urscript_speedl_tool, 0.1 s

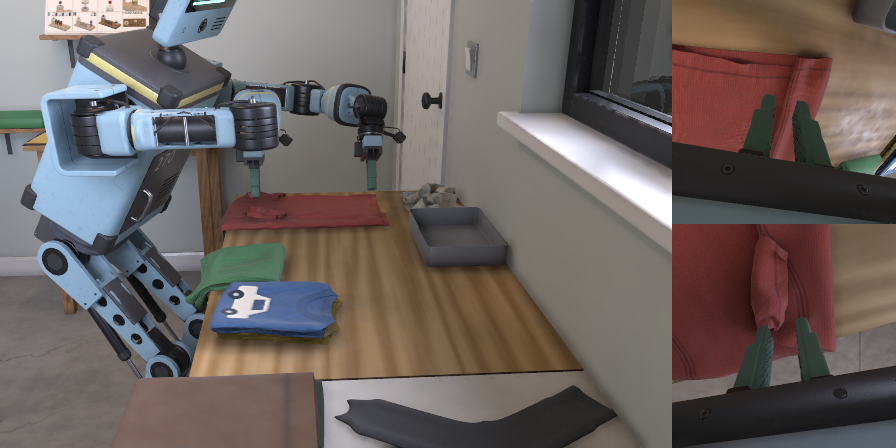R -208 521 1590, 0 99 -14, 6 -14 -99, 23. L 93 523 1643, 1 90 -45, 6 -45 -89, 18. Base. Camera 602, 0 36 93, 100 0 0

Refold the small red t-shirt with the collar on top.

speedl(in_tool([0.018, 0.037, -0.014, 0.10, -0.04, -0.01]), a=5) # right
rq_move(202) # right
speedl(in_tool([-0.016, -0.022, -0.036, 0.18, 0.03, 0.00]), a=5) # left
rq_move(212) # left
set_base([0.000, 0.000, 0.00])
